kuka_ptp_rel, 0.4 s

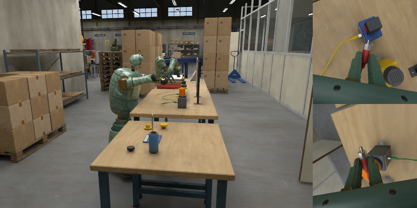R joints 112 -20 59 90 5 -155 95, 615 -358 1115, 54 11 -84, -84 -6 -54, 13. L joints 96 -12 39 94 -9 -153 54, 553 444 1073, 23 35 -91, 85 -52 2, 13. Torso joints 196. Base. Camera 926 -2348 1406, -22 95 -23, 97 22 -1

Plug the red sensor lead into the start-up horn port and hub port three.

R: PTP_REL {A1 2.56, A2 -3.22, A3 3.13, A4 8.99, A5 -4.93, A6 -2.59, A7 -10.00}
R: GRIP(0.2)
L: PTP_REL {A1 -1.04, A2 -3.32, A3 0.87, A4 11.75, A5 -4.03, A6 -2.04, A7 -9.85}
L: GRIP(0.1)
